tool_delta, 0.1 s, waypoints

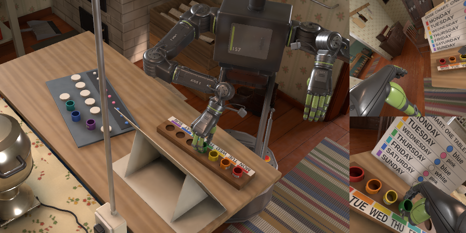R 157 1207 1186, -1 100 0, -70 0 -72, 28, tips 15 25 124, 24 66 125, 7 70 125, -10 43 56, -22 42 51. L 493 977 1163, 0 100 0, 26 0 96, 96, tips 15 12 123, 21 -106 124, 4 -106 125, -13 -107 122, -28 -104 102. Base. Camera 1262, 3 67 74, 100 -4 0

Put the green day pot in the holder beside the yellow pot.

R500499505500500500485t501510498i499496499m500496499r500500500l501499500 L500501500500500500500 B500500500
